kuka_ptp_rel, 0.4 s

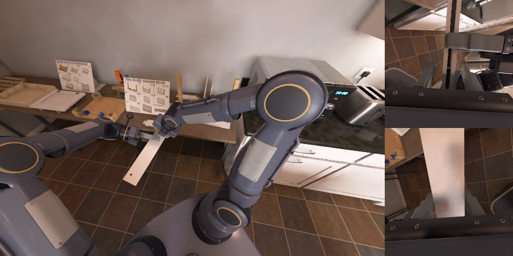R joints -27 13 -8 118 -31 26 -91, 467 -99 1106, 50 21 -84, -62 -58 -52, 57. L joints -13 47 -2 84 44 77 127, 441 -58 1094, -41 -79 -45, -51 -21 84, 50. Torso joints 586. Base. Head -29 49. Camera 42 -38 1597, 58 -32 -75, -48 -88 0

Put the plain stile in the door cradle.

R: GRIP(46.8)
L: PTP_REL {A1 -0.01, A2 -0.03, A3 0.01, A4 0.05, A5 0.14, A6 -0.09, A7 0.17}
L: GRIP(10.2)
